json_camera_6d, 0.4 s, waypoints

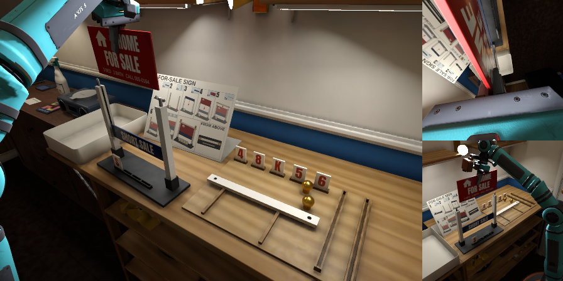R -266 -265 719, -24 69 68, -64 42 -64, 5. Base. Camera 600, -4 -85 -52
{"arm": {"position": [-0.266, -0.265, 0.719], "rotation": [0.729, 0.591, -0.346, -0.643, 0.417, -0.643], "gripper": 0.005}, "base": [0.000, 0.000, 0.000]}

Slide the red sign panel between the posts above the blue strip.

{"arm": {"position": [-0.280, -0.258, 0.741], "rotation": [0.746, 0.580, -0.328, -0.621, 0.426, -0.658], "gripper": 0.000}, "base": [0.000, 0.000, 0.000]}
